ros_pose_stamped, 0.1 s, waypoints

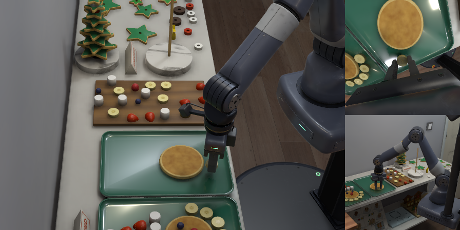R 498 177 47, -1 -1 -100, -50 -87 1, 29. Base. Camera 987 1022 1081, -30 -68 -68, -93 36 5
pose: {position: {x: 0.4981, y: 0.1771, z: 0.0475}, orientation: {x: 0.966, y: -0.259, z: -0.002, w: 0.004}}
gripper: {position: 0.0287}
base: {forward: 0.0000, left: 0.0000, turn_left: 0.000}

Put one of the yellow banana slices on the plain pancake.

pose: {position: {x: 0.4982, y: 0.1773, z: 0.0475}, orientation: {x: 0.966, y: -0.259, z: -0.002, w: 0.004}}
gripper: {position: 0.0284}
